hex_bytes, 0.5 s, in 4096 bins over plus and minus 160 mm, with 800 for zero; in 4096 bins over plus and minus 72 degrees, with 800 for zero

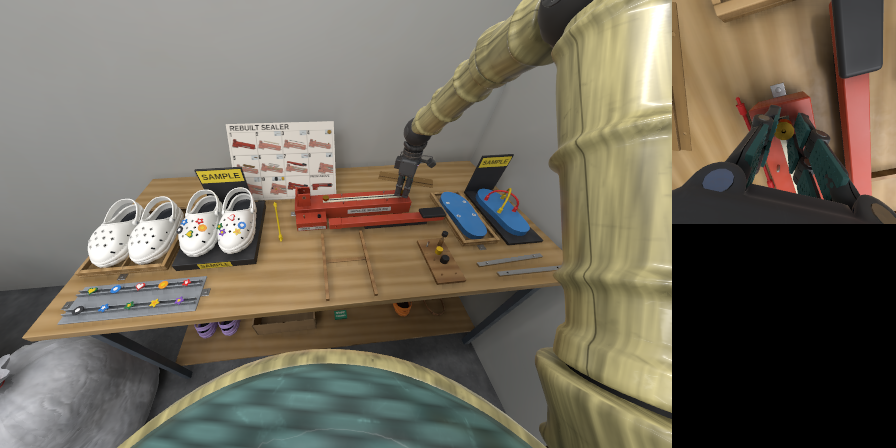R 259 526 707, 0 100 1, -42 1 -91, 21. Base. Camera 609, 0 71 70, 100 0 0

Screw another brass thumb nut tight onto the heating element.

8047FB7FE7FF803719AC97FE800801
